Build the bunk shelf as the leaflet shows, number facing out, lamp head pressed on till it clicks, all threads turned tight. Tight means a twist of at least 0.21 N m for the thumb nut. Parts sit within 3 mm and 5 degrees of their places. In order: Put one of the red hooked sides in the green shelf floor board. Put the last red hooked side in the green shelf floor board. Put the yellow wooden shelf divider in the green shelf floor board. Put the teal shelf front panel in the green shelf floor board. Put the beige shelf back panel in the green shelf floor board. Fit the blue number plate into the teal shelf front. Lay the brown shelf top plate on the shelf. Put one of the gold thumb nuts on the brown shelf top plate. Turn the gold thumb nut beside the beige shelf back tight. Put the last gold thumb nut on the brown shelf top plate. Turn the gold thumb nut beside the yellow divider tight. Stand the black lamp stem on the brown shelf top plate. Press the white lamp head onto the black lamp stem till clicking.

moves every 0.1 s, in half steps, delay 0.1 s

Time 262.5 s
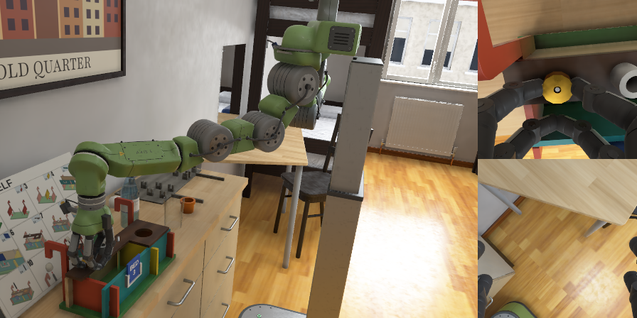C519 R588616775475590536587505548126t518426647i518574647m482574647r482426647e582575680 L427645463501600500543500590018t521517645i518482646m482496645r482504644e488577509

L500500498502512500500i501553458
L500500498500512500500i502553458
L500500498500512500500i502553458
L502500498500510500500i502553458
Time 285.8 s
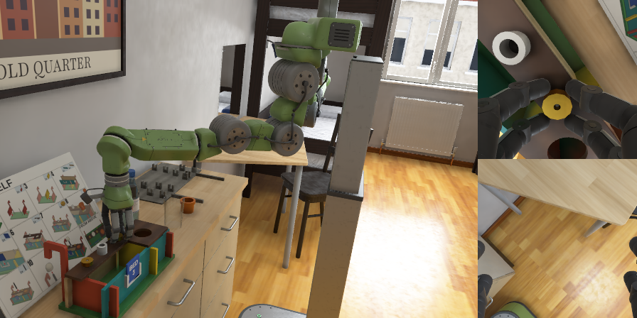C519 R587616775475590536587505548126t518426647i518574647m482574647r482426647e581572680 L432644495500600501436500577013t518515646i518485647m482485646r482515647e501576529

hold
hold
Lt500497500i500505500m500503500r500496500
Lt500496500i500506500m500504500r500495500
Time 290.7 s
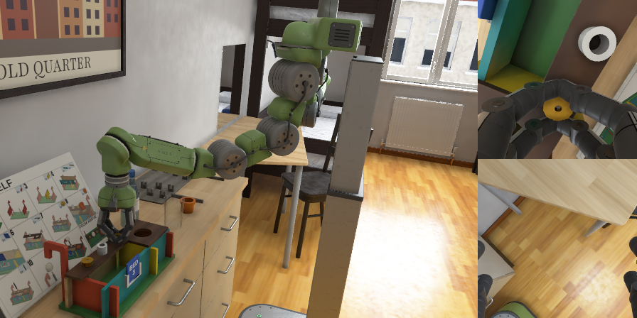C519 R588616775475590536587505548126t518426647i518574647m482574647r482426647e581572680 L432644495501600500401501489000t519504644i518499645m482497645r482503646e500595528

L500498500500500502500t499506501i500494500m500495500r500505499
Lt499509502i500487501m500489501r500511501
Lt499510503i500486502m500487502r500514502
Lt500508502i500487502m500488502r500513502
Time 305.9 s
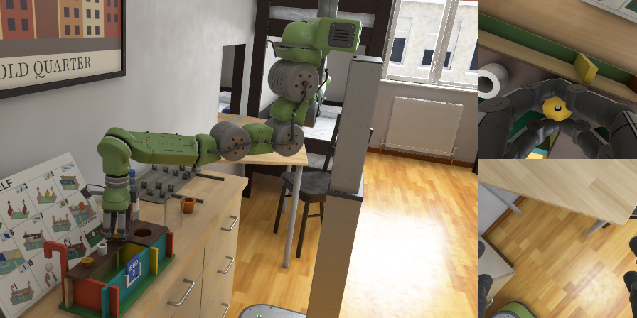C519 R588616775475590536587505548126t518426647i518574647m482574647r482426647e581571680 L432644495500600500516500599000t519501645i518495646m482498645r482505646e501583529

Re498500500 L502498500500612500500t499488493m500520488e500522500
L502498500500612500500
L502498498500612500500i500523487
L502500500502612500500
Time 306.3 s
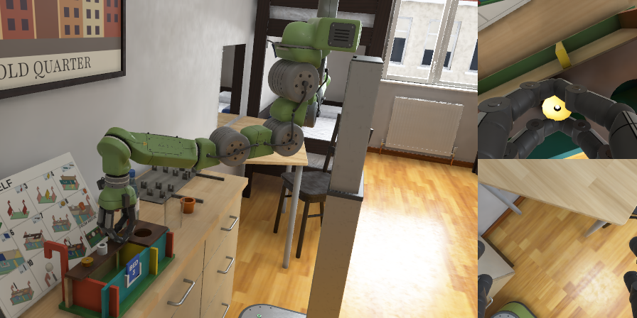C519 R588616775475590536588505548126t518426647i518574647m482574647r482426647e581571680 L432644495500600500583500556000t520501645i518495647m482498645r482505646e501587529

L502498500500610500500
L502498500500610500500
L504498500500612500500
L502498498500610500500
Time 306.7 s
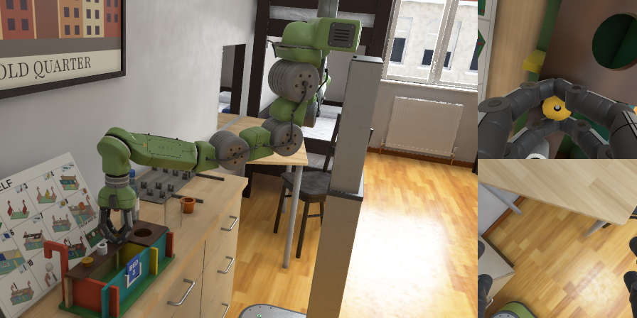C519 R588616775475590536587505548126t518426647i518574647m482574647r482426647e581571680 L432644495500600500599500488000t520501645i518494647m482499645r482505646e501589529

Re498500500 L502498498500610500500e498520498
L504498500500610500500
L504498498500612500500
L502498498500612500500
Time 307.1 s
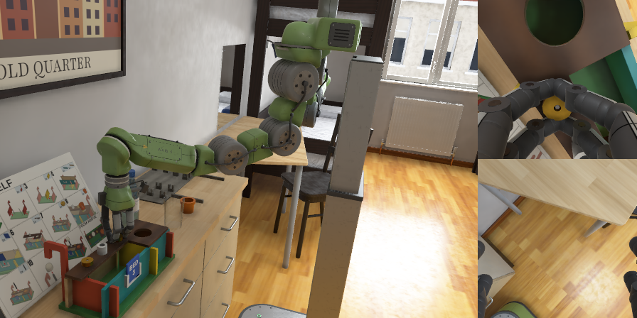C519 R587616775475590536588505548126t518426647i518574647m482574647r482426647e581571680 L432645495500600500551500414000t520501645i518494647m482499645r482505646e500593528

L504498498500610500500
L504498498500610500500
L502498498500612500500
L502498498500610502500r500477487
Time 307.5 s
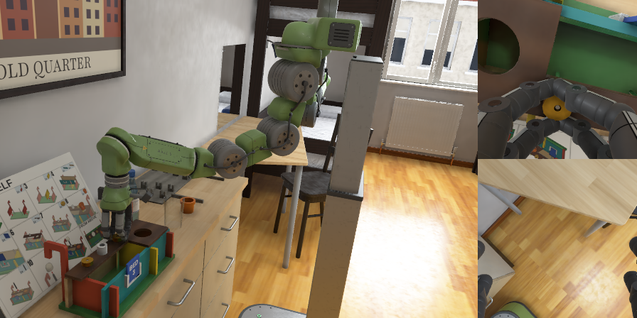C519 R588616775475590536588505548126t518426647i518574647m482574647r482426647e581571680 L432645495500600500472500404000t520501645i518494647m482499645r482505647e500596528

L504498498500610502500
L502498498500612500500
L502498498500612500500
L502498498500596500500m500519489
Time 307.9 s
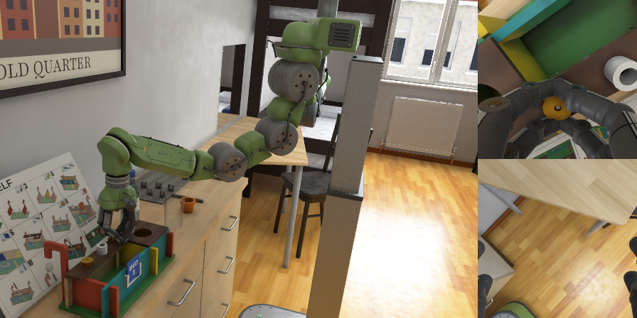C519 R588616775475590536588505548126t518426647i518574647m482574647r482426647e581571680 L432645495500600500416500446000t520501645i518494647m482499645r482505647e500597528

L502498498500556500500
hold
Lt499491496i500519490m500515492r500481490
L502498498500500502500t499493496i500517491m500513493r500483491
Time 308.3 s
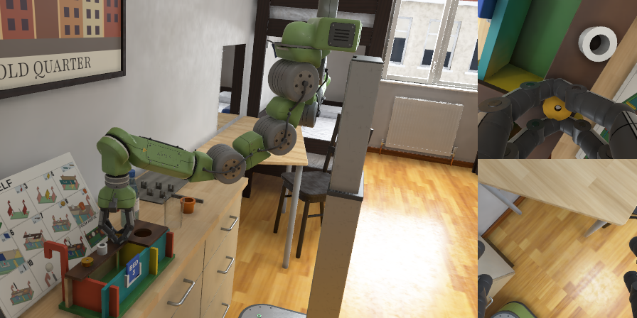C519 R588616775475590536587505548126t518426647i518574647m482574647r482426647e581571680 L432645495500600500401500489000t520501645i518495647m482499645r482505647e499599528

hold
L502498498500500500500t499492496
Lt499493497i500515492m500512494r500484492
Lt499499499i500508496m500505497r500492495
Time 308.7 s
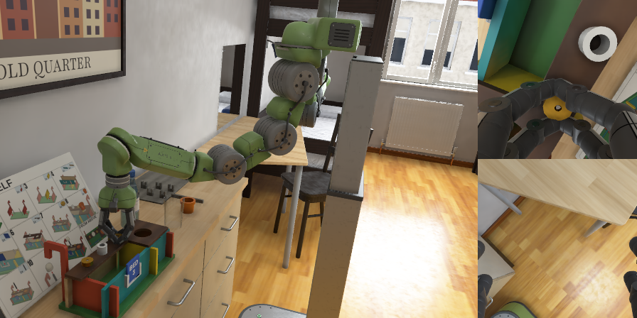C519 R588616775475590536587505548126t518426647i518574647m482574647r482426647e581571680 L432645495500600500401500489000t520501645i518495646m482499645r482505647e500599528

Lt499508501i500497499m500493500r500503499
Lt499512501i500491500m500487501r500509500
Lt499513502i500489501m500486502r500510501
Lt499510501i500490501m500488502r500509501
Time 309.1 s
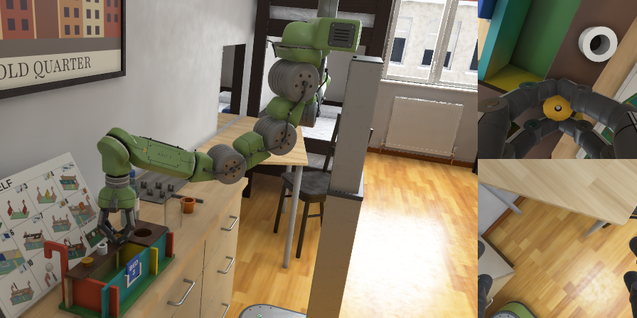C519 R588616775475590536587505548126t518426647i518574647m482574647r482426647e581571680 L432644495500600500401500489004t519510646i518491646m482491645r482510646e500599528

Lt500503500i500496500m500494501r500504500
Lt500499500m500499500r500501500
L502500500500486500500i500501500m500502500r500499500
L502500500500446500500e502500500
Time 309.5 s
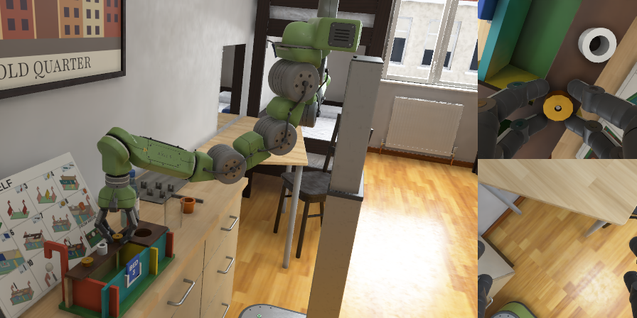C519 R588616775475590536587505548126t518426647i518574647m482574647r482426647e581571680 L432644495500600500401500489015t518516646i518485646m482483647r482516646e500599528

L502500500500408500500
L502498498500390500500
L502498498500388500500
L502500498500388500500
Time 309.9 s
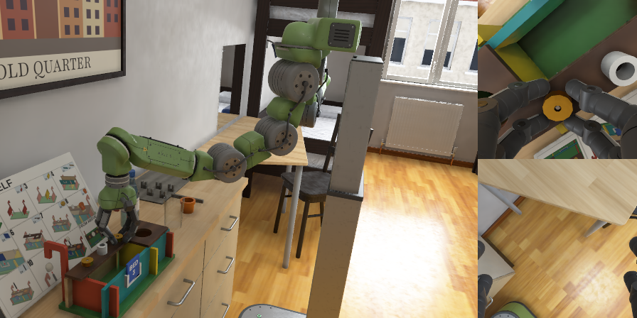C519 R588616775475590536587505548126t518426647i518574647m482574647r482426647e581571680 L432644495500600500429500429013t518515647i518485646m482485647r482515647e500597528

L500500500500388500500
L502500500500388500500e500492500
L502498500500388500500
L502498498500388500500
